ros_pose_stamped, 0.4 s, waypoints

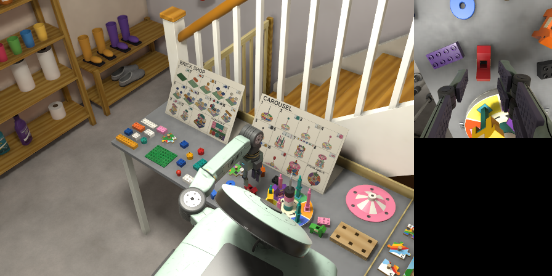R 654 321 94, 0 0 -100, 95 -33 0, 41. Base. Camera -407 -286 1448, 59 45 -67, 56 -82 -6
pose: {position: {x: 0.6541, y: 0.3213, z: 0.0945}, orientation: {x: -0.814, y: -0.581, z: 0.002, w: 0.001}}
gripper: {position: 0.0415}
base: {forward: 0.0000, left: 0.0000, turn_left: 0.000}

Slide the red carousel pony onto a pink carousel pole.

pose: {position: {x: 0.6558, y: 0.3234, z: 0.0579}, orientation: {x: -0.816, y: -0.578, z: 0.000, w: -0.001}}
base: {forward: 0.0000, left: 0.0001, turn_left: 0.000}
